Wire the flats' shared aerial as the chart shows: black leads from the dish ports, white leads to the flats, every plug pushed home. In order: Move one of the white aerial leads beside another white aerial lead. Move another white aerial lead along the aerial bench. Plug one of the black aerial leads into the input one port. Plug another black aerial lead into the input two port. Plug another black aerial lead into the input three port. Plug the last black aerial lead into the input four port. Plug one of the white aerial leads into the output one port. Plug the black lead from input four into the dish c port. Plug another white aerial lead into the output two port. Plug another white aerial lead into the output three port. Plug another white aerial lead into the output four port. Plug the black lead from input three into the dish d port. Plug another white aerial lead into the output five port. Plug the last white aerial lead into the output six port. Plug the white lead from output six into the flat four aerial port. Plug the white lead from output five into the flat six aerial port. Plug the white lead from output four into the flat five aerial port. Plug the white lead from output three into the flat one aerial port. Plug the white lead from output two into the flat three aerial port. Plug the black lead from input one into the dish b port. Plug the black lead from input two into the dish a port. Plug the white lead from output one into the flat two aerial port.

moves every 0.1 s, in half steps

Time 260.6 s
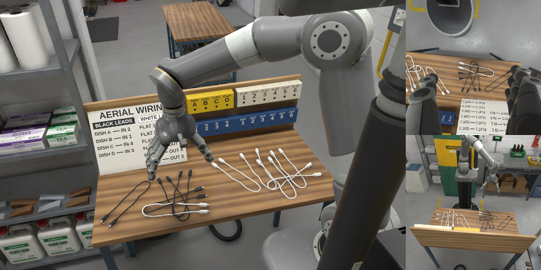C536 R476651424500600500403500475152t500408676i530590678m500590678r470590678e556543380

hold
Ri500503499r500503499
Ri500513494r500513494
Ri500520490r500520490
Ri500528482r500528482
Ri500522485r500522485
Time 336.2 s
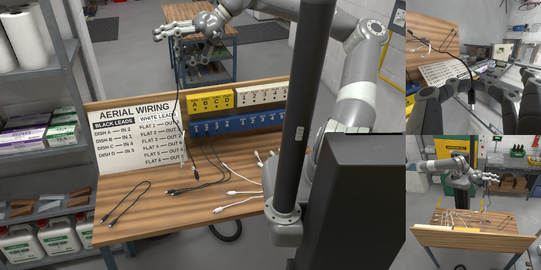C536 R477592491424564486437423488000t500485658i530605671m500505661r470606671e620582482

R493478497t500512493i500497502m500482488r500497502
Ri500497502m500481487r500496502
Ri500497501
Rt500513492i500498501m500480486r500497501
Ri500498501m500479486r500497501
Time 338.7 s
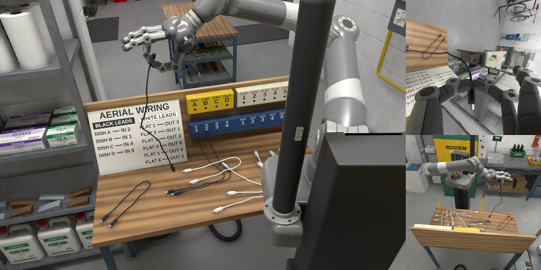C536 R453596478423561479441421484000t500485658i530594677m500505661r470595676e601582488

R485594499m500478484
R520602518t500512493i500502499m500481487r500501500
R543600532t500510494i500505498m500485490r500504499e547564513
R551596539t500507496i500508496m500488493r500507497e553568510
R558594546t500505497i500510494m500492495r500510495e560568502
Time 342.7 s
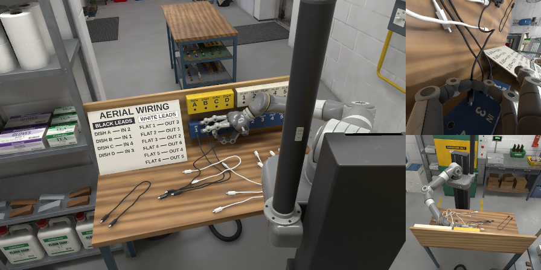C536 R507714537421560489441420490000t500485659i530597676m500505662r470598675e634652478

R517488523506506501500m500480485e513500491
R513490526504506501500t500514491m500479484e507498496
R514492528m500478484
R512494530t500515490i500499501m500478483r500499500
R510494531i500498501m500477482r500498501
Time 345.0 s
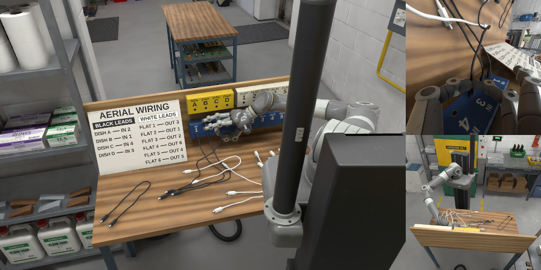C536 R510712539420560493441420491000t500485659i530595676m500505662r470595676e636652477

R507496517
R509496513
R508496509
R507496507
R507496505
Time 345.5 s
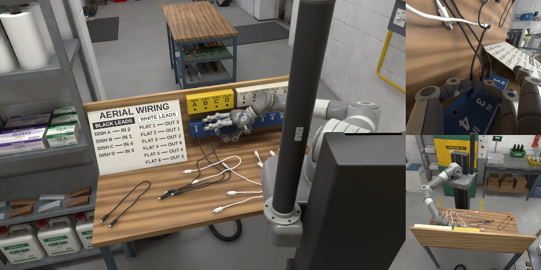C536 R510712539420560494441420490000t500485659i530595676m500505662r470595676e637652477

hold
hold
Rt500514491i500503499m500480484r500502499
Rt500506495i500514492m500493491r500514493
Rt500496499i500517491m500508497r500521488
Rt500493500i500526483m500514498r500520487
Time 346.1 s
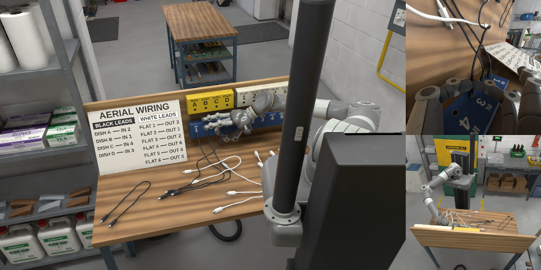C536 R511712539420560494441420490000t500485658i530605671m500507661r470607671e637652477

Rt500492500i500518487m500514499r500514490
Rm500510501r500511491
Rt500498499i500505496m500503500
hold
R507496496m500499500r500504496
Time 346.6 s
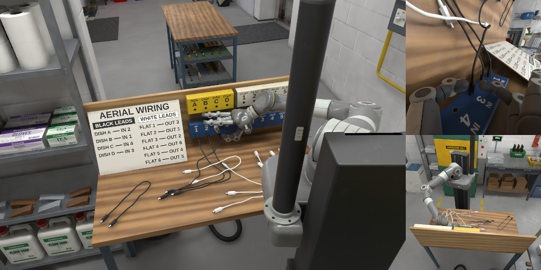C536 R511712539420560495441420490018t500478658i530623659m500520660r470622660e637652476

R522486489r500504496
R531478482502500498500
R531476471501498494500r500504496e531476484
R511482455501496484500
R481492434504494467500
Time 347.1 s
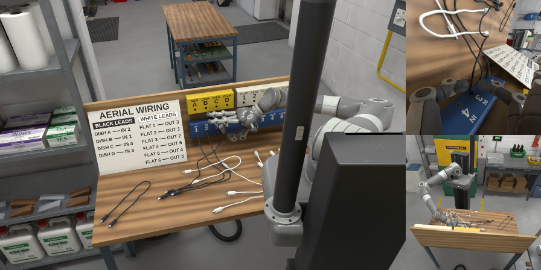C536 R517707533424565495436424489017t500478658i530625657m500519660r470622660e644645473

R455498419506488456500e454380558
R440500414508478456500e420388567
R432502416509466462500
R425502421508454470500
R418502427508446478500
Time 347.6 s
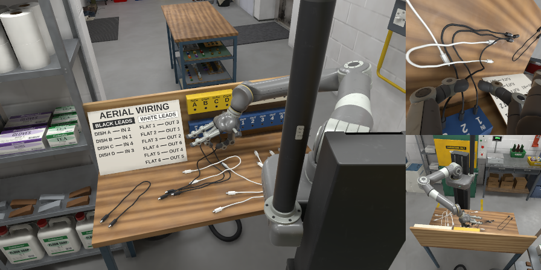C536 R501708510455588486419453464017t500479658i530625657m500519660r470622660e622618490

R413502432507438484500e373482539
R413502434506434489500e367494530
R414502436506434491500e365494521
R411504434507434493500
R411506432509434494500
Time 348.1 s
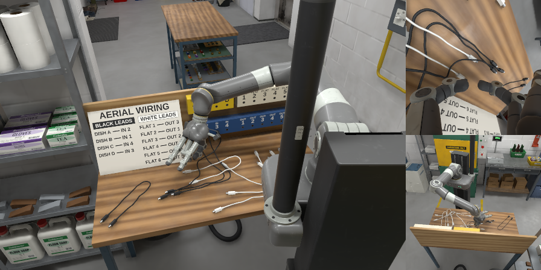C536 R477709491479593471453465419017t500479658i530625657m500519660r470622660e585614498

R411504434511434496500
R413502434511434496500e367494476
R413502432512434498500
R415504431512436500500
R415504433513436502500
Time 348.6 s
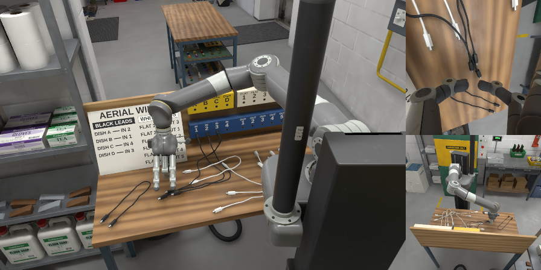C536 R453710472501597475511475404017t500479658i530625657m500519660r470622660e546612490

R415504433513434504500e384502439
R415504433513434506500e395506435
R413504432511436506500e402506428
R415504431512440508500e408506425
R417504431512446510500e420510426
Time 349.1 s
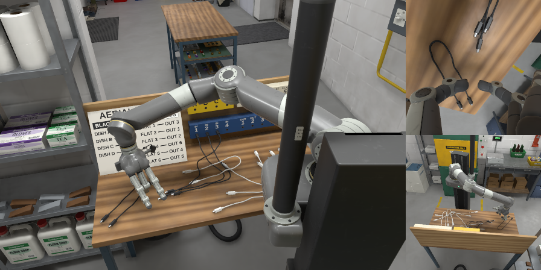C536 R429712454509599489567486427017t500479658i530625657m500519660r470622660e517613471

R419504432510456510500
R424504434511470512500
R436502445511482512500
R455502460508492511500
R475500476
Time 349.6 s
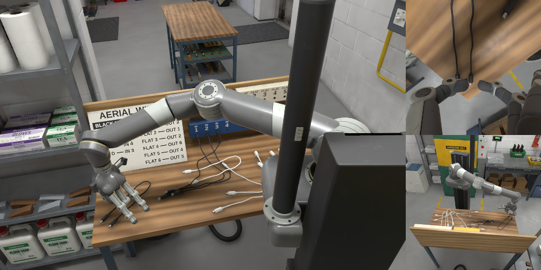C536 R410713438502600500585498447017t500479658i530625657m500519660r470622660e502616454

R492500491501500504500
hold
hold
hold
R501522504
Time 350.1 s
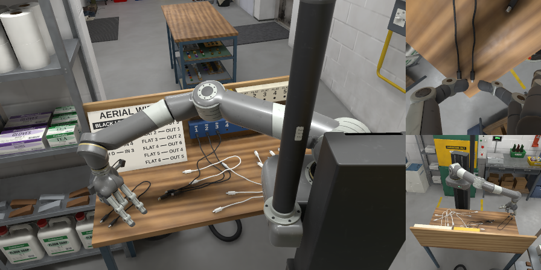C536 R409713437500600500585500447017t500479658i530625657m500519660r470622660e502616454

R501544506500498500500
R503558505500496500500
R501558506500494502500
R503550504e500536500
R500540502e500532498
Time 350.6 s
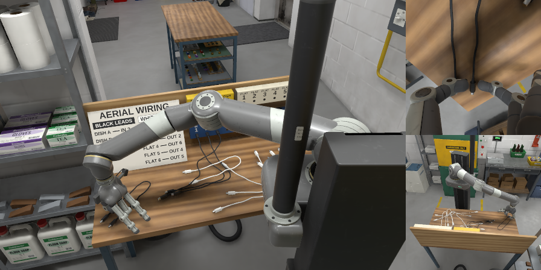C536 R409727439500600500587500450017t500479658i530625657m500519660r470622660e501624452

R500532502500500500500e501522496
R502528500e501518496
R500514500
hold
R500502500
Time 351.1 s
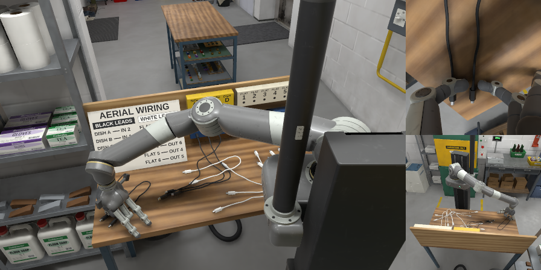C536 R409733439500600500587500450017t500479657i530625657m500519660r470622660e501628451

hold
hold
Rt500500501
Rt500504501m500496501r500503497
Rt500505500
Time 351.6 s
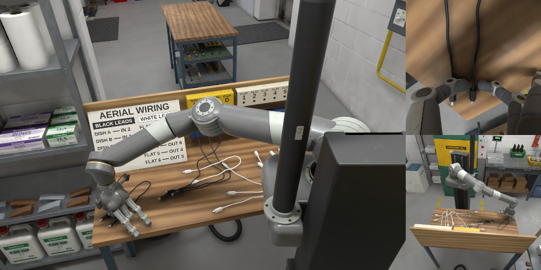C536 R409733439500600500587500450016t500479658i530625657m500518660r470622660e501628452

Rt500505500m500495500
Rt500504500m500494500
Rt500504500m500494500
Rt500504500m500495500
Rt500504500m500494500
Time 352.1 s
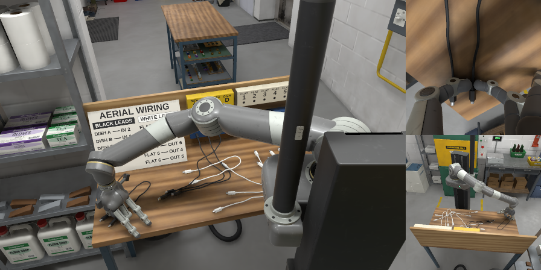C536 R409733439500600500587500450003t500485658i530625657m500511661r470621660e501628452

Rt500504500m500494500
Rt500501500m500497500
Rt500505497i500497502m500491495r500502498
Rt500504497i500495504m500493496r500500499
R502494500i500494505r500499500
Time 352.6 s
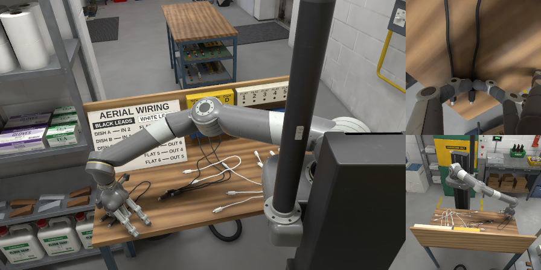C536 R409733439500600500587500450000t500487658i530622659m500508661r470619662e501628451

R502482500i500495504
R500468500i500496503
R500460500i500497502
R500460500i500497503r500504497
R502468500i500496503r500503497
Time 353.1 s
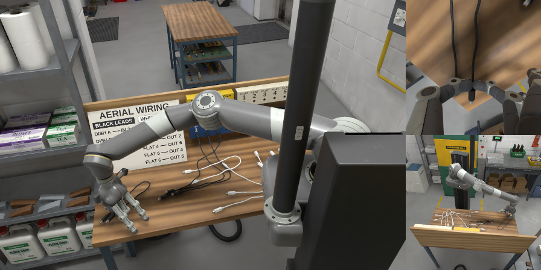C536 R409725439500600500587500450000t500486658i530616664m500508661r470615665e501623453

R500482500i500496503r500503498
Ri500498501
Ri500498501r500497502
Rr500498501
R502496500500502500500r500498501
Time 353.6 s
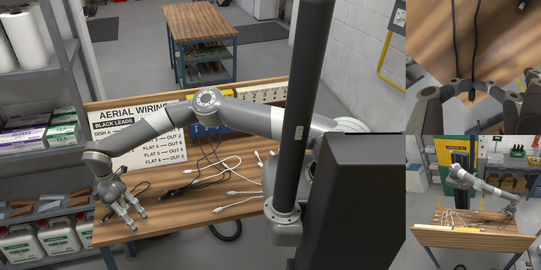C536 R409722439500600500587500450000t500486658i530612667m500508661r470615665e501621453

R502474500498508498500r500497502
R500448500497516495500r500496503e502478498
R500416502494528491500e496466493
R500392500491540487500r500498501e498458488
R501378504485554485500
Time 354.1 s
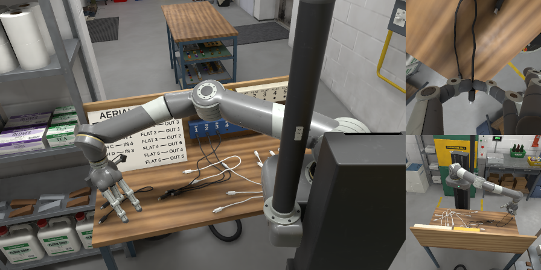C536 R409705439505600495574493433000t500486658i530611667m500508661r470611668e501614453

R505378505476564480500i500501499r500502499
R505380507470566482500i500502499r500503498
R508382509468568484500i500503498r500503498
R510384510467568486500i500503498r500502498e532476537
R510382510466568493500e551472563
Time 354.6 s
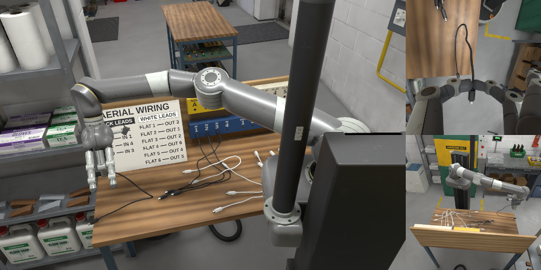C536 R411672440506593464518463409000t500486658i530614665m500508661r470614666e505604455

R513376512467568498500i500502499r500502499e576462585
R514368511470570502500e596458591
R516366511473568505500e602456584
R516366509477566509500e606458573
R516366507480564510500r500501499
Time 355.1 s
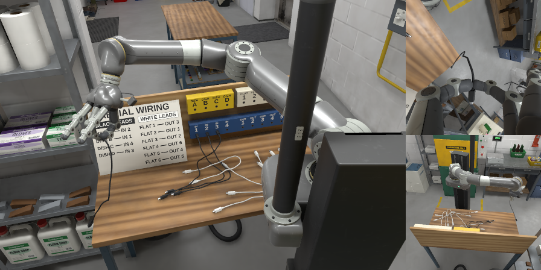C536 R413636443473581448464441428000t500486658i530616664m500508661r470616664e530592477

R516366507480564512500r500502498
R516368507483564516500e604446530
R515374505485562517500r500499500e597444517
R520378506487560519500
R526382509489558518500r500499501
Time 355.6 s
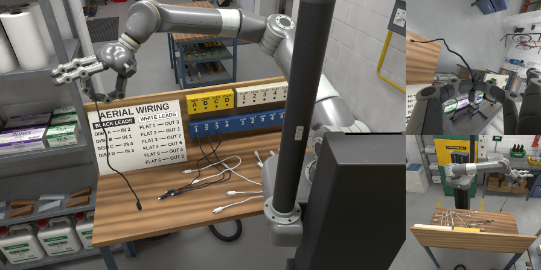C536 R417601445435568466440426468000t500486658i530616664m500508661r470616664e557575482

R550408517493548516500t500504498
R578442525496534511500e613452486
R566474524497518507500m500493496r500499501e585480495
R527492513t500505497i500499500m500492495r500498501
Ri500499501r500497502
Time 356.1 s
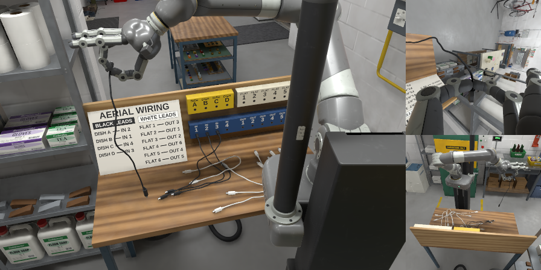C536 R431586450422560484441420488000t500487658i530615665m500508661r470616664e580562478

Rt500506497i500497502m500491495r500496502
Ri500494504m500490494r500494504
Rt500507496r500492505
Ri500492505m500489493r500492505
Ri500492505r500492505
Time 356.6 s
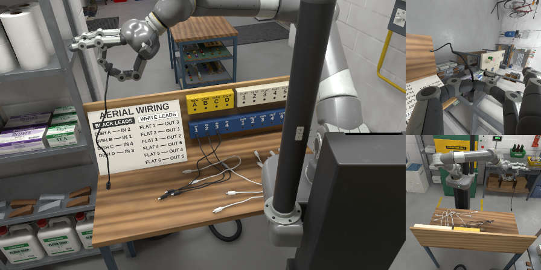C536 R430586450422560483441420487000t500487658i530609669m500508661r470607670e580562478

Ri500492505r500492505
Ri500493504r500491504
Rr500494503
Ri500496502r500496502
R502500502i500497501r500498501
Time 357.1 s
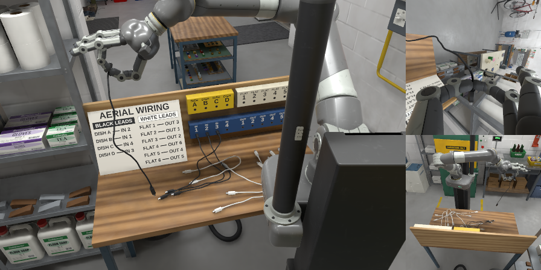C536 R430586450422560483441420487000t500487658i530599675m500508661r470596675e580562478

R535504513
R579512529i500498501
R608516540t500507496i500497501m500488493e605532516
R612518541t500509495m500485491e607542515
R606522540t500510494m500483489e606546510
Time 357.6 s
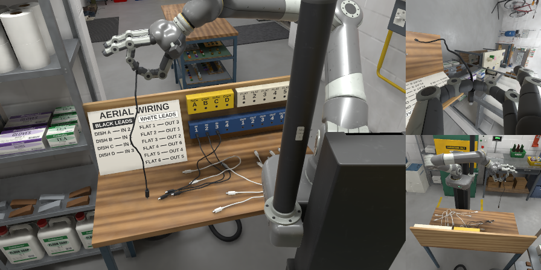C536 R451589457421560484442420487000t500487658i530595676m500508661r470595676e601568480

R603522539t500511493m500482488e602548502
R606528540t500513492m500480486e599554497
R602536541i500501500m500479486e595558493
R585556540m500479485e584560491
R567578540500500498500t500514491m500478485e570564492
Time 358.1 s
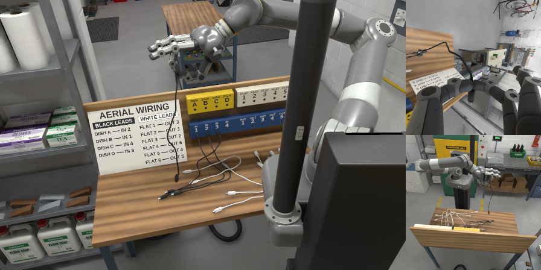C536 R478599468421560484442420487000t500488658i530595676m500507660r470595676e628584479

R551594539t500513492m500479486e556570497
R540602539t500511494i500501499m500483489r500502499
R537604544t500508495i500504498m500486491r500504498
R539602551t500506497i500507496m500489494r500507496
R547598562t500504498i500510495m500493496r500510495
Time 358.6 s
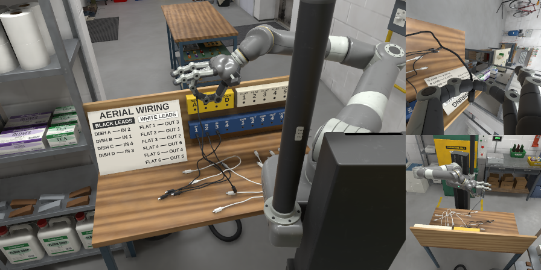C536 R490627480421560483442420487000t500487658i530598675m500508661r470598675e641603477

R553594571i500512493m500494497r500512493e538568484
R554592575i500511493m500494496r500511494e533566483
R551594573i500509494m500493496r500509495e524560485
R549598570e522556486
R548602566t500505497i500502499m500492495e517556484
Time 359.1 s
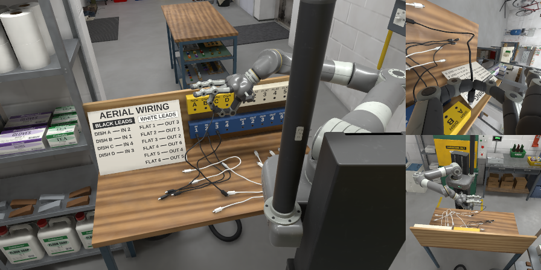C536 R505654500421559483442420487000t500487659i530613666m500508661r470614666e650622472

R547606562m500491495
R545608560t500506496i500498501m500490494r500501499
R540608557i500498502
R537604552t500507496i500497502m500489493r500499500e497550495
R531600545m500489494r500497502e493552495
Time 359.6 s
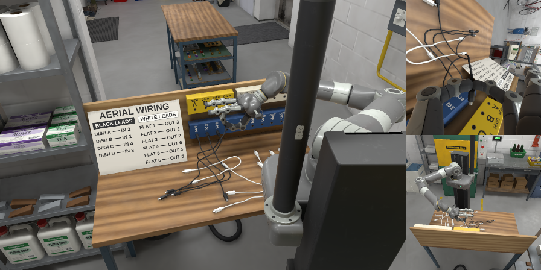C536 R517684516421559483442420487000t500487658i530612667m500508661r470614665e651638469

R528596539t500504497i500499501m500493496e491548496
R526594538t500504498i500502498r500499500
R523592536i500504497r500502499
R516572538r500503498
R506550540i500503498r500503498
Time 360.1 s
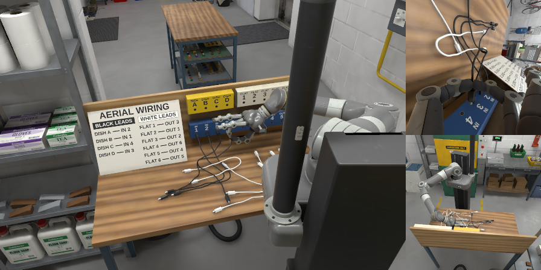C536 R524709527421559483442420487000t500487659i530613666m500508661r470614666e646650470

R500532539502502498500i500502499
R495518536e476512515
R495508525e484510509
Ri500498502r500498501e495502503
Ri500497502r500497502
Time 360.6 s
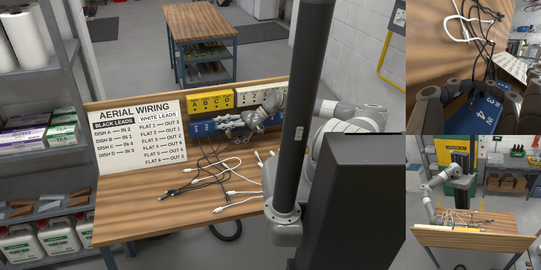C536 R523714535422560484441420488000t500487659i530615665m500508661r470614665e641652473

Ri500498501r500497502
Ri500500499
Ri500498501
R499498504502498502500r500499501
R498498511504494501500
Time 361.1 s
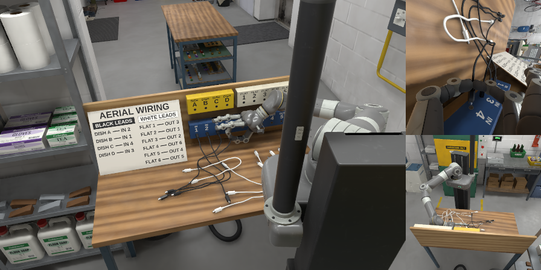C536 R523713535422560484441420486000t500487659i530612667m500508661r470612667e641652473

R496500513
R496500513
R498500511
R498500511
R498500511502506502500
